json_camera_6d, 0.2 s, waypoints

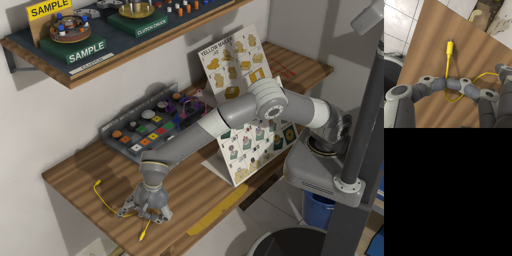R -149 317 1549, -12 74 66, -93 -31 18, 0, tips 0 -14 157, 30 102 172, 0 6 161, -30 103 173. Base. Camera 2116, -1 -78 -63
{"arm": {"position": [-0.149, 0.317, 1.549], "rotation": [-0.339, 0.595, -0.729, -0.934, -0.307, 0.183], "gripper": 0.000, "thumb": [0.000, -0.014, 0.157], "index": [0.030, 0.102, 0.172], "middle": [0.000, 0.006, 0.161], "ring": [-0.030, 0.103, 0.173]}, "base": [0.000, 0.000, 0.000]}

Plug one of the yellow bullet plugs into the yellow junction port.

{"arm": {"position": [-0.137, 0.318, 1.562], "rotation": [-0.358, 0.589, -0.724, -0.928, -0.313, 0.204], "gripper": 0.000, "thumb": [0.000, -0.012, 0.156], "index": [0.030, 0.103, 0.172], "middle": [0.000, 0.001, 0.157], "ring": [-0.030, 0.102, 0.173]}, "base": [0.000, 0.000, 0.000]}
